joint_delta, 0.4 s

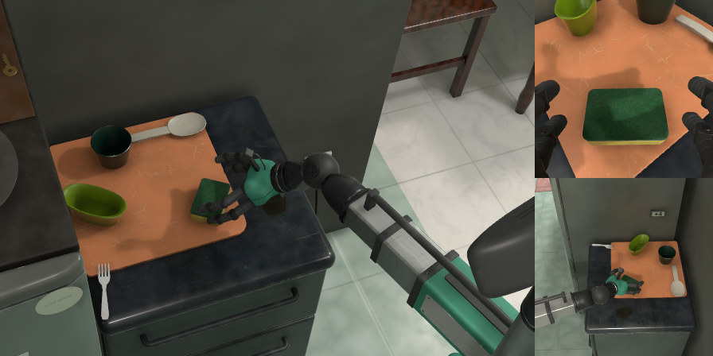R joints -64 86 67 41 -48 37, 296 766 78, -15 81 -56, 98 18 1, 114, tips 18 -65 147, 18 65 147, -18 65 147, -18 -65 147. Torso joints 707. Camera -666 344 1534, 57 19 -80, 40 -91 7

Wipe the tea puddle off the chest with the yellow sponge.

R489507507426467559490t500506500i500495500m500495500r500505500
